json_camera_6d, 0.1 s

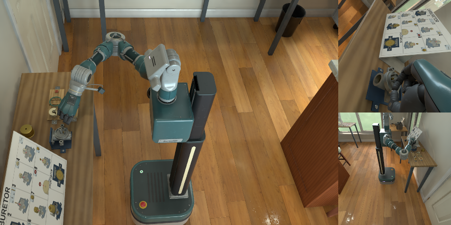R -449 39 1460, -38 63 67, -11 69 -72, 0, tips 17 38 107, 19 52 109, 6 43 71, -10 40 63, -22 39 57. Base. Camera 2193, 9 -58 -81
{"arm": {"position": [-0.449, 0.039, 1.460], "rotation": [0.916, 0.351, 0.193, -0.113, 0.689, -0.716], "gripper": 0.000, "thumb": [0.017, 0.038, 0.107], "index": [0.019, 0.052, 0.109], "middle": [0.006, 0.043, 0.071], "ring": [-0.010, 0.040, 0.063], "little": [-0.022, 0.039, 0.057]}, "base": [0.000, 0.000, 0.000]}

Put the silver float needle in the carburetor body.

{"arm": {"position": [-0.458, 0.062, 1.433], "rotation": [0.945, 0.285, 0.161, -0.080, 0.678, -0.731], "gripper": 0.000, "thumb": [0.018, 0.040, 0.106], "index": [0.019, 0.050, 0.107], "middle": [0.006, 0.043, 0.071], "ring": [-0.010, 0.040, 0.064], "little": [-0.021, 0.039, 0.057]}, "base": [0.000, 0.000, 0.000]}
